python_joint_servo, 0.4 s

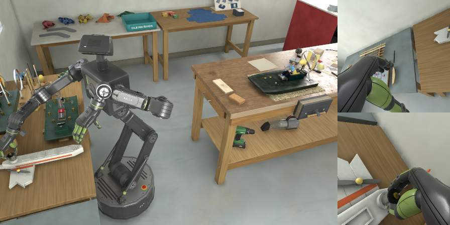R joints 64 16 -61 73 34 -72 43, 638 -64 82, 1 1 -100, 100 9 1, 20, tips 16 28 124, 24 63 125, 6 63 125, -10 40 58, -21 41 52. L joints 32 105 8 119 104 -85 30, 342 382 387, 0 0 -100, -100 0 0, 96, tips 15 12 123, 21 -106 124, 4 -106 125, -13 -107 122, -28 -104 102. Torso joints 463. Base. Camera 685 1299 1231, -53 -58 -62, -74 67 1
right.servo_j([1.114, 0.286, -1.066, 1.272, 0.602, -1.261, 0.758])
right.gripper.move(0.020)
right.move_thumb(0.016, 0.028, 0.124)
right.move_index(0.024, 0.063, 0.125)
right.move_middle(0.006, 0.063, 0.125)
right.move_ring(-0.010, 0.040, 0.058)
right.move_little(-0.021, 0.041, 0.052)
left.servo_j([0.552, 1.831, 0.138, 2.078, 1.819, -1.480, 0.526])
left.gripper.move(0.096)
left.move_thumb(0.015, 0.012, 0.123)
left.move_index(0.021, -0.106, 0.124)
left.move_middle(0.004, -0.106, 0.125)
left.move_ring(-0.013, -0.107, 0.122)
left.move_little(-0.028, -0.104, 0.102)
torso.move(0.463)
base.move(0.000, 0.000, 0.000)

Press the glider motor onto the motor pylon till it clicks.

right.servo_j([1.164, 0.356, -0.986, 1.405, 0.739, -1.411, 0.808])
right.gripper.move(0.005)
right.move_thumb(0.017, 0.050, 0.117)
right.move_index(0.022, 0.053, 0.122)
right.move_middle(0.006, 0.051, 0.120)
right.move_ring(-0.010, 0.042, 0.057)
right.move_little(-0.021, 0.042, 0.051)
left.servo_j([0.555, 1.830, 0.136, 2.081, 1.818, -1.481, 0.528])
